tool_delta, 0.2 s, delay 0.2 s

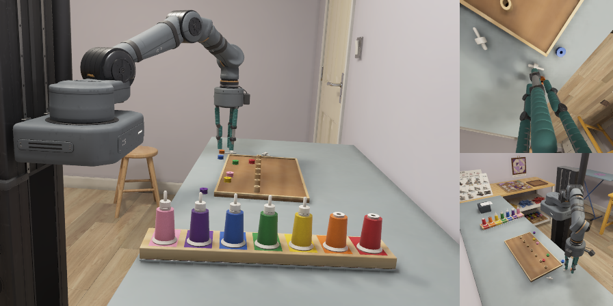R 4 303 1475, 1 100 0, -35 1 -94, 33. Base. Camera 335, 1 22 98, 100 -5 0

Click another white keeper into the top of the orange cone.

R512517488500499500500 B500500500
